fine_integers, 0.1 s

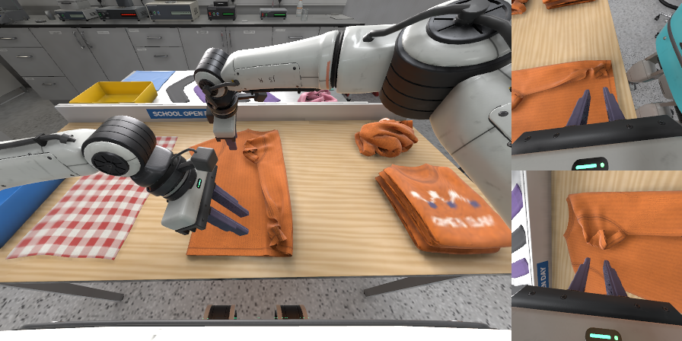R 587 73 72, 40 0 -92, -92 -1 -40, 32. L 314 31 64, 0 -53 -85, -100 0 0, 32. Base. Head 0 49. Camera 148 0 427, 66 0 -75, 0 -100 0
58668,7307,7171,-20045,19910,-4108,3216,31433,3130,6383,19070,-18994,5446,3170,0,0,0,-15,8509

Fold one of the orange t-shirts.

58285,7347,8415,-20018,19897,-4141,3216,31505,3548,7361,19201,-19155,5276,3170,-4,1,0,6,8508
